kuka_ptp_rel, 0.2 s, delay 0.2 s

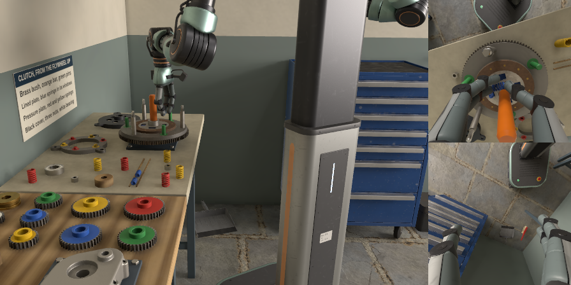R joints -23 51 132 46 -96 -58, 301 -338 227, 0 0 -100, 0 100 0, 126, tips 0 -75 146, 12 74 147, -12 74 147. L joints -20 20 116 20 -94 -39, 313 304 117, 1 -3 -100, -67 74 -3, 12, tips 0 16 145, 12 -7 145, -12 -19 147. Torso joints 917. Base. Camera -925 785 455, 83 -45 -32, -47 -88 1

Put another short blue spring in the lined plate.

R: PTP_REL {A1 -0.02, A2 0.05, A3 -0.02, A4 0.03, A5 0.05, A6 0.01}
L: PTP_REL {A1 -0.09, A2 -0.84, A3 -2.18, A4 -0.84, A5 2.01, A6 -1.82}
L: GRIP(0.0)
